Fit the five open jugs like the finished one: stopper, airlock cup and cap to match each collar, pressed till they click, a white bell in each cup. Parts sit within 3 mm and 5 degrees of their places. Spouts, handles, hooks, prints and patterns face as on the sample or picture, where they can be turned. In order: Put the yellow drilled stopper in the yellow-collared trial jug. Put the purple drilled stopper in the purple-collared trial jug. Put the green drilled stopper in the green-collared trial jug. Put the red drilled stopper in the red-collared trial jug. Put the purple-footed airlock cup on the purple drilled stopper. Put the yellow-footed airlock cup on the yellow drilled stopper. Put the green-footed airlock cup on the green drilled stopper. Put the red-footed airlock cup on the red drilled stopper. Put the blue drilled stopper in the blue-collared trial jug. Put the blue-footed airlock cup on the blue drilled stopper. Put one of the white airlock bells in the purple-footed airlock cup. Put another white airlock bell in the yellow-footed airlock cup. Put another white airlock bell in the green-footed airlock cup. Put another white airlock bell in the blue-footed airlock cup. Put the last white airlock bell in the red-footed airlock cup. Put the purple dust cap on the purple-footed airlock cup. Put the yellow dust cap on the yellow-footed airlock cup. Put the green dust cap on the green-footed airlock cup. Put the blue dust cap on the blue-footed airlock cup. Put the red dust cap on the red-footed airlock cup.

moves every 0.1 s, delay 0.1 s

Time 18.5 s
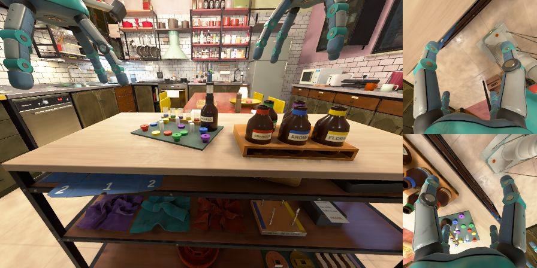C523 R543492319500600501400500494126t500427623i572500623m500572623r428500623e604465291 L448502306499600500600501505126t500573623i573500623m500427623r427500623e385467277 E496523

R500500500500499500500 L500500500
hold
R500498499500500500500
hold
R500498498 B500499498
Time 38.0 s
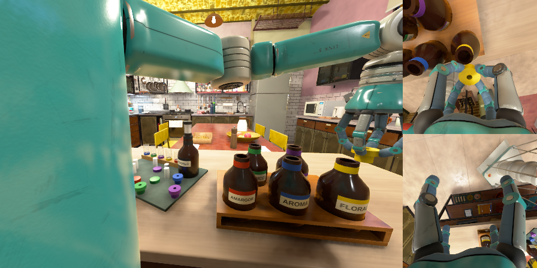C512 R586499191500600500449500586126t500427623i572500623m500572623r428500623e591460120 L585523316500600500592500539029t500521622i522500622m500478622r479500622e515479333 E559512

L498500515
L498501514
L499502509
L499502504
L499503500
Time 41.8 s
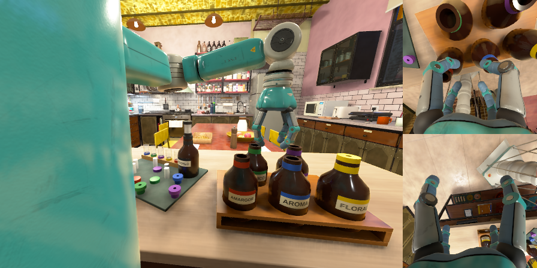C512 R586499191500600500449500586126t500427623i572500623m500572623r428500623e591460120 L541522332500600500592500539052t500533623i532500623m500467623r468500623e474478357 E559512

L449502509
L448502510
L448502511
L449502510
L449502510500500500500
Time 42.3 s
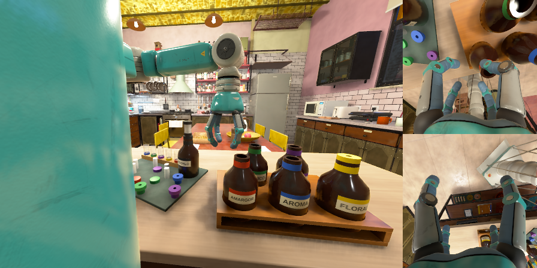C512 R586499191500600500449500586126t500427623i572500623m500572623r428500623e591460120 L513524337500600500592500539052t500533623i532500623m500467623r468500623e444471358 E559512

L450505510
L451509510
L455519509
L461530507
L473540505
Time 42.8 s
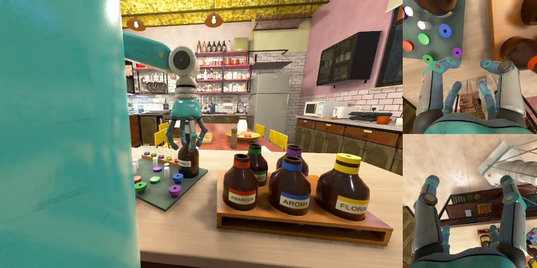C512 R586499191500600500449500586126t500427623i572500623m500572623r428500623e591460120 L487530343500600500592500539052t500533623i532500623m500467623r468500623e418454344 E559512

L484545503
L493543501
L498535500
L500525500
L500516500
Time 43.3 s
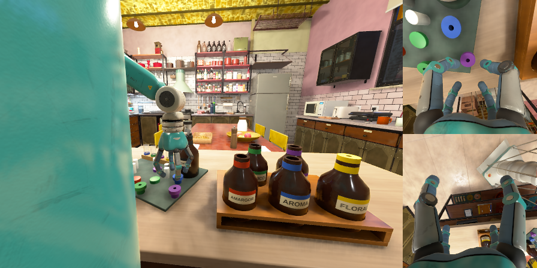C512 R586499191500600500449500586126t500427623i572500623m500572623r428500623e591460120 L479552344500600500592500539052t500533623i532500623m500467623r468500623e419458346 E559512

L499508499
hold
hold
hold
L499504502
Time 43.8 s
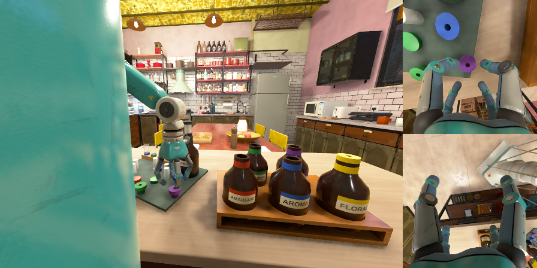C512 R586499191500600500449500586126t500427623i572500623m500572623r428500623e591460120 L479557344500600500592500539052t500533623i532500623m500467623r468500623e420461348 E559512

L498510504
L497515504
L497515502
L499511501
L499507500
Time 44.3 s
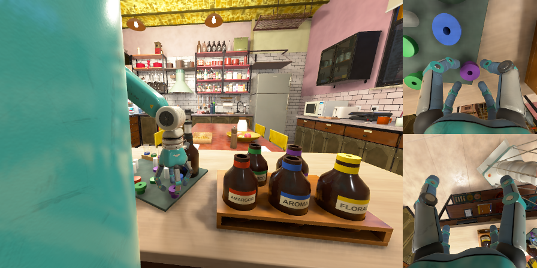C512 R586499191500600500449500586126t500427623i572500623m500572623r428500623e591460120 L478563346500600500592500539052t500533623i532500623m500467623r468500623e421465349 E559512

hold
hold
hold
Lt500492500i492500500m500508500r508500500
Lt500489500i488500500m500511500r512500500
Lt500489500m500511500
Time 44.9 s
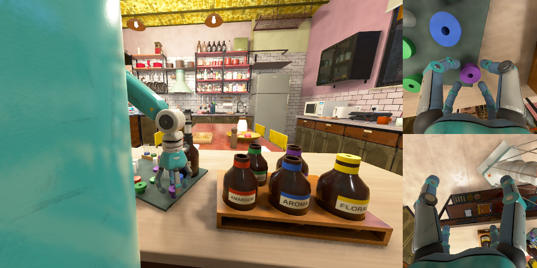C512 R586499191500600500449500586126t500427623i572500623m500572623r428500623e591460120 L478565346500600500592500539050t500532623i531500623m500468623r469500623e422466350 E559512

Lt500496499i494500498m500506498r506500498
L500499500t500486493i478500489m500521489r522500489
Lt500475485i464500475m500536476r536500475
Lt500469479i458500466m500541467r542500466
Lm500540469
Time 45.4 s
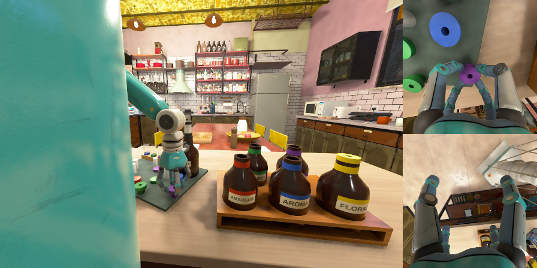C512 R586499191500600500449500586126t500427623i572500623m500572623r428500623e591460120 L478565346500600500592500539030t500522622i522500622m500478621r478500622e422466350 E559512

hold
Li460500467r540500467
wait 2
L500492500
L500484500
L499474500
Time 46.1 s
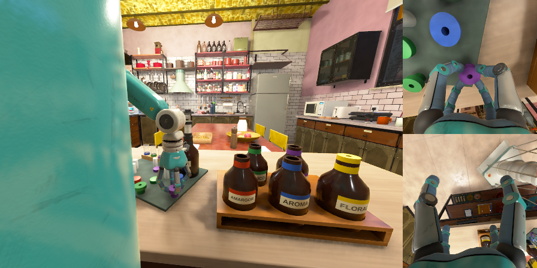C512 R586499191500600500449500586126t500427623i572500623m500572623r428500623e591460120 L478564346500600500592500539029t500521621i521500622m500479621r479500622e421466350 E559512

L499465500
L501455500
L503449500
L510449500
L519452500
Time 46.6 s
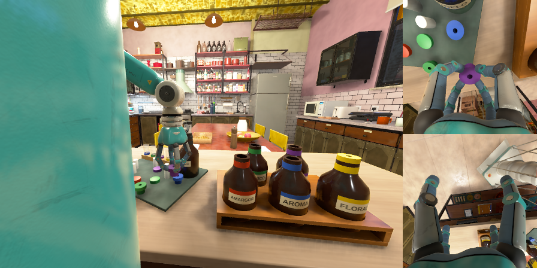C512 R586499191500600500449500586126t500427623i572500623m500572623r428500623e591460120 L479544346500600500592500539029t500521621i521500622m500479621r479500622e417453343 E559512

L532461501
L542471500
L549481500e537535532
L552489501
L554492500
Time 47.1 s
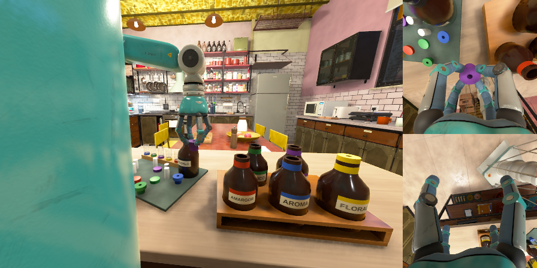C512 R586499191501600500449500586126t500427623i572500623m500572623r428500623e591460120 L497525346500600500592500539029t500521621i521500622m500479621r479500622e425461350 E559512

L552494500
L553493500
L553494499
L552494499
L552494500
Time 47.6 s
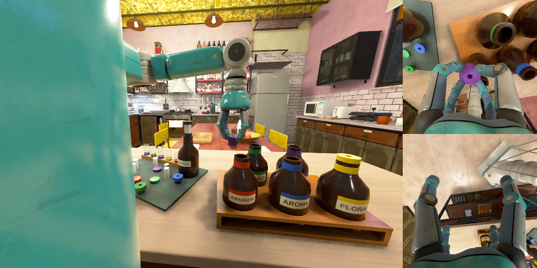C512 R586499191501600500449500586126t500427623i572500623m500572623r428500623e591460120 L526522346500600499592501539029t500521621i521500622m500479621r479500622e455476359 E559512

L553493500
L553493500
L552493500
L551494500501500499500
L545497500
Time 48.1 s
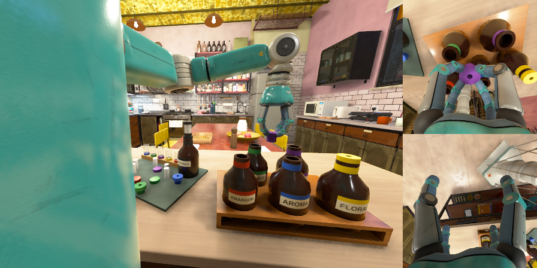C512 R586499191501600500449500586126t500427623i572500623m500572623r428500623e591460120 L554519346499600499592501539029t500521621i521500622m500479621r479500622e484479354 E559512

L535499500
L522503500
L511506501
L504505500
hold
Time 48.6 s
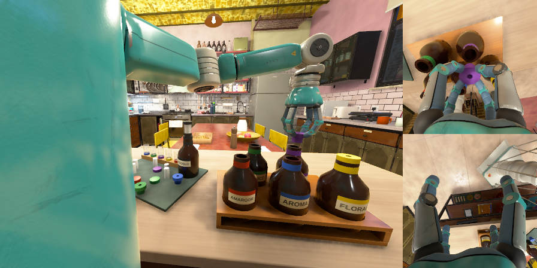C512 R586499191500600500449500586126t500427623i572500623m500572623r428500623e591460120 L571520346500600500592500539029t500521621i521500622m500479621r479500622e500479346 E559512

hold
hold
L500500504
L502501508
L503502510
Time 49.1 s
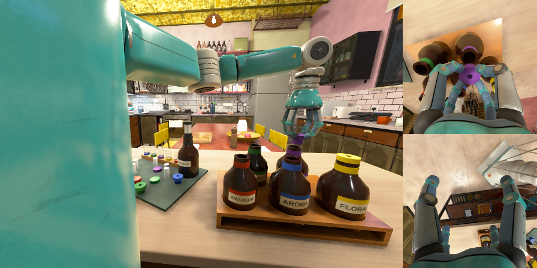C512 R586499191500600500449500586126t500427623i572500623m500572623r428500623e591460120 L572521347500600500592500539029t500521621i521500622m500479621r479500622e500479346 E559512

L503503510
L502504508
L501504504
L500503501
L499503500
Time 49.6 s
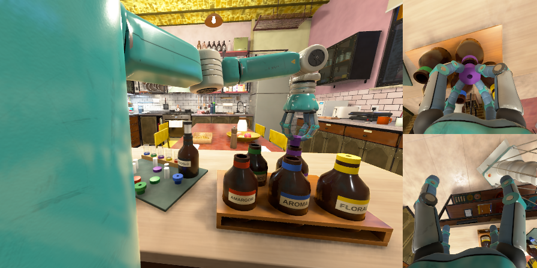C512 R586499191500600500449500586126t500427623i572500623m500572623r428500623e591460120 L573524351500600500592500539029t500521621i521500622m500479621r479500622e502480345 E559512

L499504499
L499505499
L499507499
L499508500
L500507500
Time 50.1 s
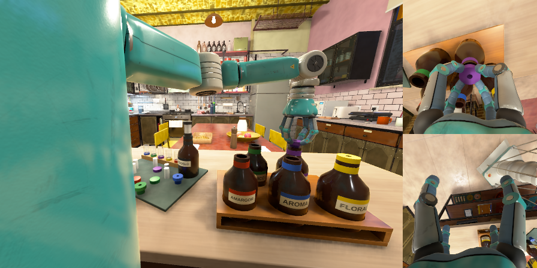C512 R586499191500600500449500586126t500427623i572500623m500572623r428500623e591460120 L573528351500600500592500539029t500521621i521500622m500479621r479500622e501482345 E559512

L500506500
L499506499
L499510500
L499513500
L499515500
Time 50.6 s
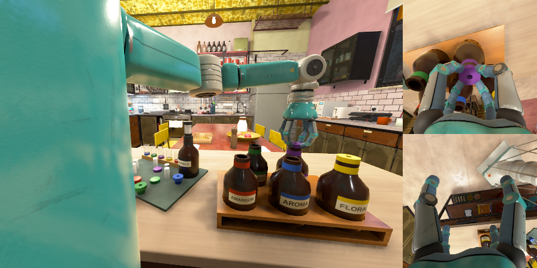C512 R586499191501600500449500586126t500427623i572500623m500572623r428500623e591460120 L574529351501600500592499539029t500521621i521500621m500479621r479500621e502483346 E559512

hold
L499514500
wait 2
L499506500t500484492i476500488m500524488r524500488
L499499500t500499500i499500500m500501500r501500500
L499498500t500501500i501500500m500499500r499500500
Lt500502500i502500500m500498500r498500500
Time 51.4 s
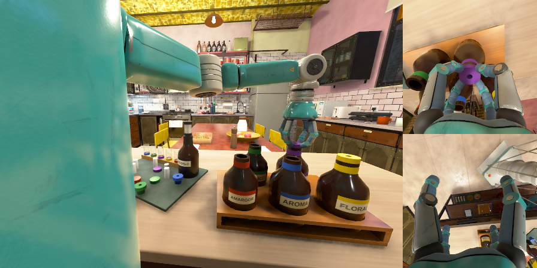C512 R586499191500600500449500586126t500427623i572500623m500572623r428500623e591460120 L574529351500600500592500539032t500522622i523500622m500477622r477500622e501483345 E559512

Lt500503500i502500500m500498500r498500500
L499497500t500507500i507500500m500494500r493500500
L499490500t500509501i508500501m500492501r491500501
L498480500t500506501r493500501
L489474499t500503501
L477473499
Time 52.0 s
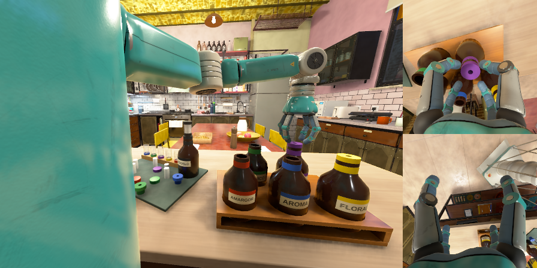C512 R586499191500600500449500586126t500427623i572500623m500572623r428500623e591460120 L573524351500600500592500539050t500532623i531500623m500469623r468500623e501481345 E559512

L463482500i501500500
L452493499
L447502499
L447506499
L447508498
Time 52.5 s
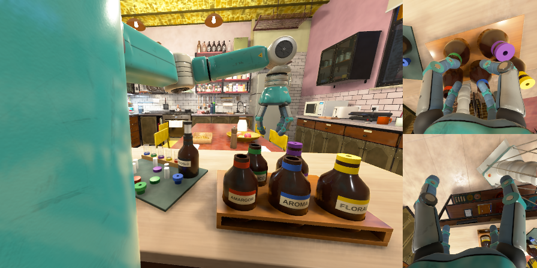C512 R586499191500600500449500586126t500427623i572500623m500572623r428500623e591460120 L550519351501600500592499539051t500532623i532500623m500468623r468500623e482478355 E559512

L448507498
L448507499
L448508499
L448508499
L448507499
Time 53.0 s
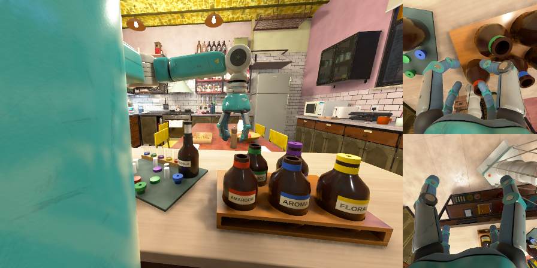C512 R586499191500600500449500586126t500427623i572500623m500572623r428500623e591460120 L522524351501600501592499539051t500532623i532500623m500468623r468500623e453476359 E559512

L448507499
L447508499
L448507499
L448507499
L448507500
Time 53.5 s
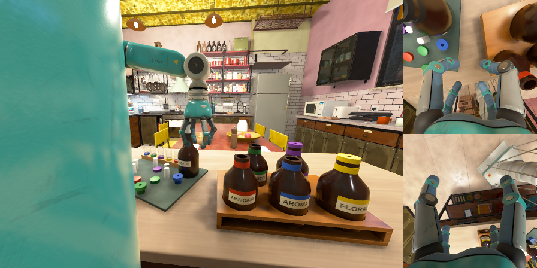C512 R586499191500600500449500586126t500427623i572500623m500572623r428500623e591460120 L495529350500600501592499539051t500532623i532500623m500468623r468500623e426462351 E559512

L447507500
L447508500e475466463
L448508499
L450511499
L450516500
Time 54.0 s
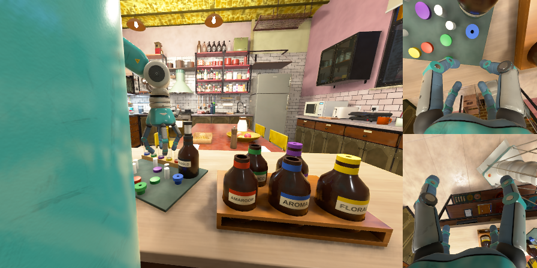C512 R586499191500600500449500586126t500427623i572500623m500572623r428500623e591460120 L467535350500600500592499539051t500532623i532500623m500468623r468500623e410443331 E559512

L458525500
L466534500
L479537500
L492533499
L498525499
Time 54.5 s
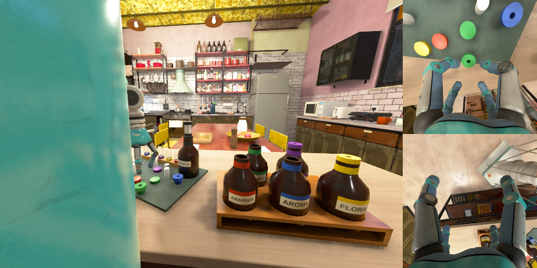C512 R586499191500600500449500586126t500427623i572500623m500572623r428500623e591460120 L449551350500600500592500539051t500532623i532500623m500468623r468500623e410439328 E559512

L499516500
L500507500
hold
L500499499
hold
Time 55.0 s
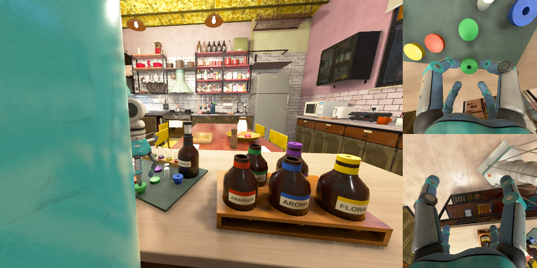C512 R586499191500600500449500586126t500427623i572500623m500572623r428500623e591460120 L449557350500600500592500539051t500532623i532500623m500468623r468500623e412444333 E559512

L499500500
L499505500
L499511500
L499514500
L499515500
L499511500
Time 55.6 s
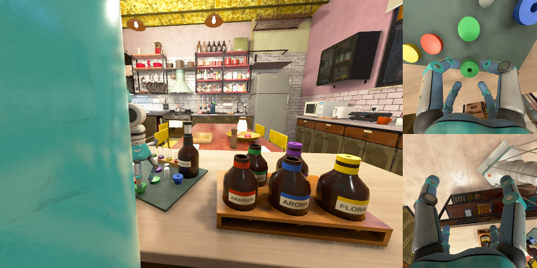C512 R586499191500600500449500586126t500427623i572500623m500572623r428500623e591460120 L449562350500600500592500539051t500532623i532500623m500468623r468500623e413447336 E559512

L499506500
L499502500
hold
L500499500
Lt500496500i496500500m500503500r504500500
Lt500488500i488500500m500511500r512500500
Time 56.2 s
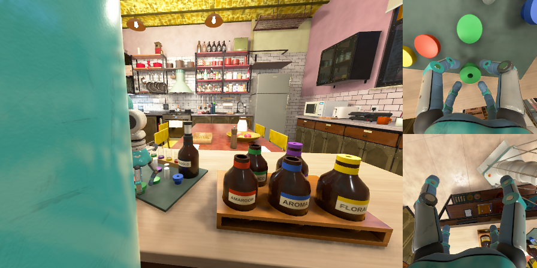C512 R586499191500600500449500586126t500427623i572500623m500572623r428500623e591460120 L448565350500600500592500539051t500532623i532500623m500468623r468500623e413450338 E559512

Lr512500500
Lt500497499i495500499m500504499r505500499
Lt500487494i480500491m500519492r520500491
Lt500476485i465500477m500535478r535500477
Lt500469479i458500466m500542467r542500466
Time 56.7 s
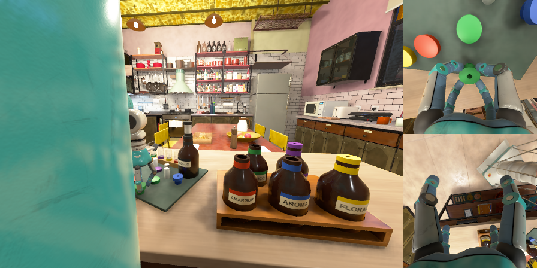C512 R586499191500600500449500586126t500427623i572500623m500572623r428500623e591460120 L449565350500600500592500539033t500523622i523500623m500476622r477500623e413450338 E559512

hold
Li460500467m500540468
Li460500468
Lt500471481
L500498500
L500492500
L500484500
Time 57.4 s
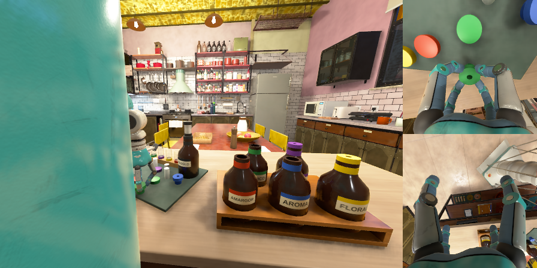C512 R586499191500600500449500586126t500427623i572500623m500572623r428500623e591460120 L449565350500600500592500539030t500521621i522500622m500478622r479500622e413450338 E559512

L500473500
L502464500e491479477
L508456500e489480474
L516452500
L528457500
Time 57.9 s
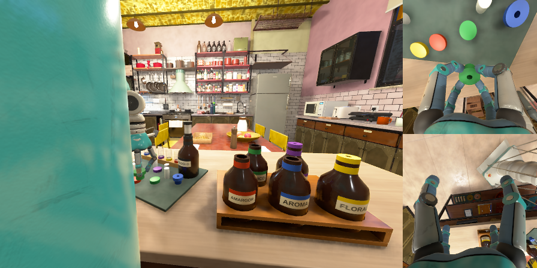C512 R586499191500600500449500586126t500427623i572500623m500572623r428500623e591460120 L450550350500600500592500539030t500521621i522500622m500478622r479500622e410440329 E559512

L539465500
L548474500
L552481500
L553486500
L554488500
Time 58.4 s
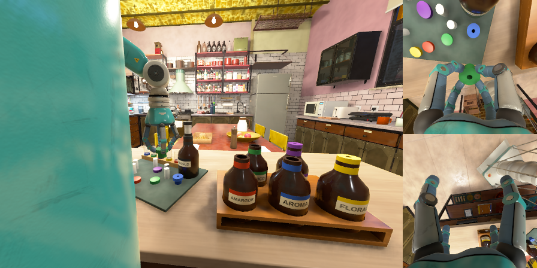C512 R586499191500600500449500586126t500427623i572500623m500572623r428500623e591460120 L471533350500600500592500539029t500521621i522500622m500478622r479500622e411443332 E559512

L554488500
L554488500
L554488499
L554488499e549537527
L554488499
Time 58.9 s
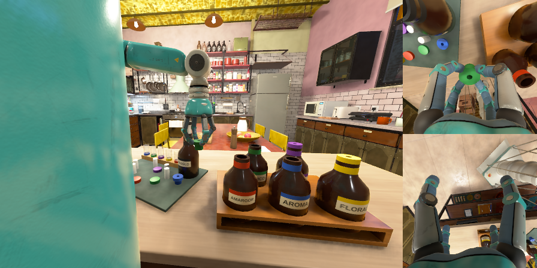C512 R586499191501600500449500586126t500427623i572500623m500572623r428500623e591460120 L501527350500600500592500539029t500521621i521500622m500478622r479500622e429465352 E559512

L554487499
L553488499
L552489499500500500500
L546492499
L537496499
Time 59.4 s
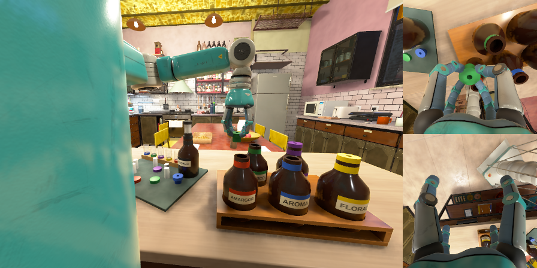C512 R586499191501600500449500586126t500427623i572500623m500572623r428500623e591460120 L530520350500600500592500539029t500521621i521500622m500478622r479500622e459477359 E559512

L523501500
L511505500
L504504500
hold
hold
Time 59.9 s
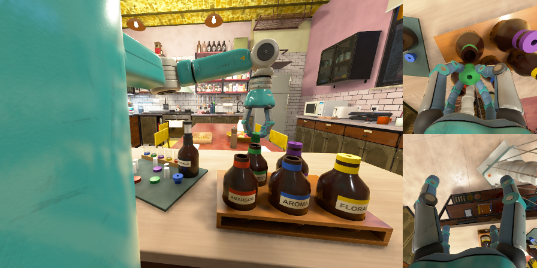C512 R586499191500600500449500586126t500427623i572500623m500572623r428500623e591460120 L542521350500600500592500539029t500521621i521500622m500478622r479500622e471480358 E559512

hold
L500500503
L502502507
L503503510
L504504511
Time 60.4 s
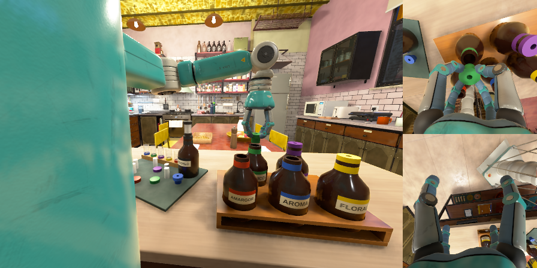C512 R586499191500600500449500586126t500427623i572500623m500572623r428500623e591460120 L542522352500600500592500539029t500521621i521500622m500478622r479500622e471480358 E559512

L503504509
L501504504
L500503501
L499503500
L499504499
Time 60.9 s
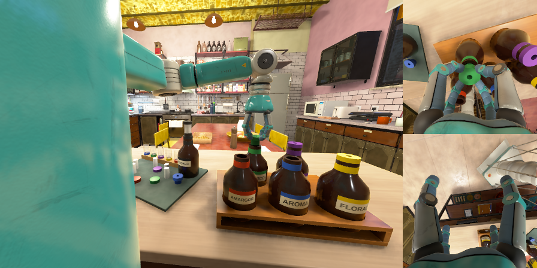C512 R586499191500600500449500586126t500427623i572500623m500572623r428500623e591460120 L544525355500600500592500539029t500521621i521500622m500478622r479500622e472481358 E559512

L499505499
L500507500
L500508500
L499508499t500472482m500540467
L499506499
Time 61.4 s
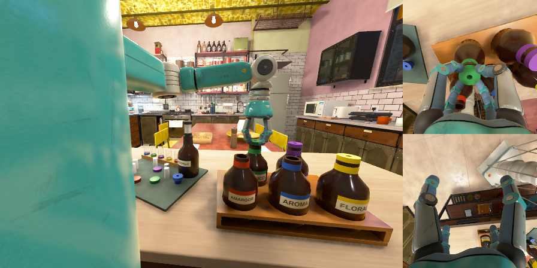C512 R586499191500600500449500586126t500427623i572500623m500572623r428500623e591460120 L544529355500600500592500539029t500521621i521500622m500478622r479500622e472483358 E559512

L499507500
L499510500
L499513500
L499515500
Lt500471480m500540469
